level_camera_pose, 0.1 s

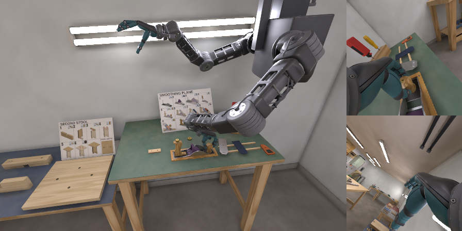R -204 29 801, -78 57 -27, -54 -82 -19, 96, tips 15 -12 123, 21 106 124, 4 106 125, -13 107 122. L 187 633 763, 2 100 0, -96 2 -28, 31, tips 16 -24 124, 24 -71 126, 6 -70 125, -10 -42 56. Base. Camera 680, -3 47 88, 100 5 0
R449507450422557473446418481096t500500500i500500500m500500500r500500500 L547658441502600500404502472031t500500500i500500500m500500500r500500500 B500500500

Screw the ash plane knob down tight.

L547658440502600500400502498016t503469488i497517495m500514494
